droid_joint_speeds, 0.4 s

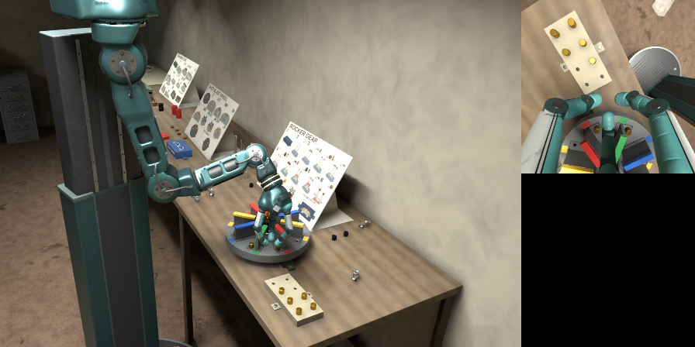R joints -58 6 105 -34 -83 -146, 345 263 155, 10 -16 -98, -96 -27 -5, 23, tips 0 -20 152, 17 10 152, -17 10 152. Torso joints 816. Base. Camera 1096 -543 878, -64 64 -42, 70 72 3

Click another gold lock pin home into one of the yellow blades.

[0.39, 0.22, -0.87, -0.07, 0.52, 0.42, 0.84, 0.000, 0.000, 0.000, 0.000, 0.000, 0.000, 0.000, 0.000, 0.000, 0.000, 0.000, 0.000, 0.000]
